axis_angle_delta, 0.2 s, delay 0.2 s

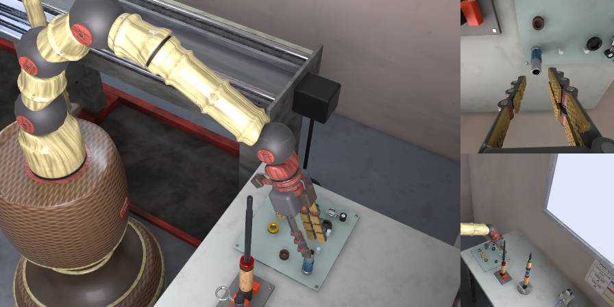R 749 -219 119, 37 -14 -92, 34 94 -1, 40. Camera 707 -914 1166, -13 65 -75, 98 20 0

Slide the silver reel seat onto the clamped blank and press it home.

position: 0.1 -0.1 -3.6; rotation: 0.29 0.95 0.10 0.1
